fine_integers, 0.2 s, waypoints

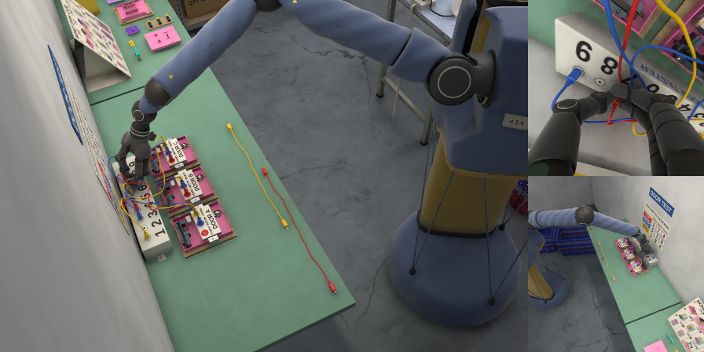R 238 -1226 86, 31 -37 -88, 52 84 -17, 0, tips 0 -10 173, 15 1 170, -15 15 176. Base. Camera 1211 -521 1375, -61 -15 -78, -14 99 -8
23802,-122643,8608,6961,26173,-3969,0,0,-1019,17330,1517,88,16968,-1517,1464,17649,0,0,0

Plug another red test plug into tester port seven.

23802,-122643,7408,7013,26358,-3822,0,0,221,16768,1517,-418,16697,-1517,-365,16874,0,-8,3
